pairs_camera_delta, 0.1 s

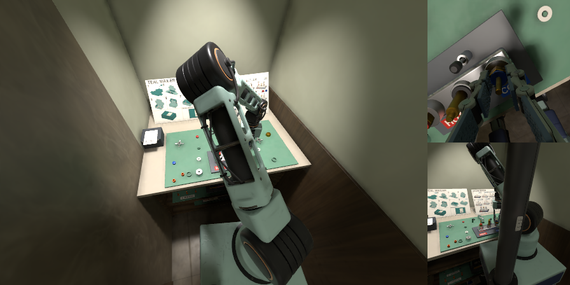R 174 32 791, 0 66 76, 99 10 -9, 23. Base. Camera 713, 0 -66 -75

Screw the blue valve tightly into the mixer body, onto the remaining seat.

position x=-2 y=-1 z=+1 rotation rx=+0.0 ry=+5.6 rz=+6.4 grip=+10 | base forward=+0 left=+0 turn_left=+0.0
